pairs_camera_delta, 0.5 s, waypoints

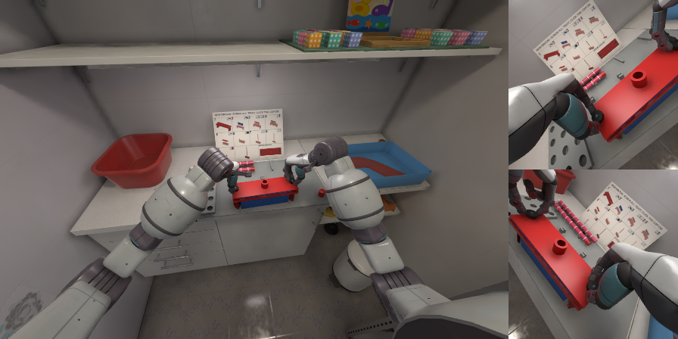R 177 47 784, 0 75 66, -54 -56 63, 19, tips 21 37 153, 30 78 155, 6 75 154. L -92 74 749, -1 75 67, -4 67 -75, 10, tips 20 -36 153, 24 -78 154, 9 -55 90. Base. Head -8 42. Camera 1551, 0 -74 -67

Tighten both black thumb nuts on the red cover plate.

R: position x=+0 y=+0 z=+0 rotation rx=+0.2 ry=+0.0 rz=+0.0 grip=-14 thumb thumb_x=+2 thumb_y=+16 thumb_z=-5 index index_x=-1 index_y=-10 index_z=-3 middle middle_x=+0 middle_y=-4 middle_z=-2 | L: position x=+1 y=-1 z=+0 grip=-10 thumb thumb_x=-4 thumb_y=-13 thumb_z=-2 index index_x=+6 index_y=+9 index_z=-1 middle middle_x=+0 middle_y=+0 middle_z=-1 | base forward=+0 left=+0 turn_left=+0.0
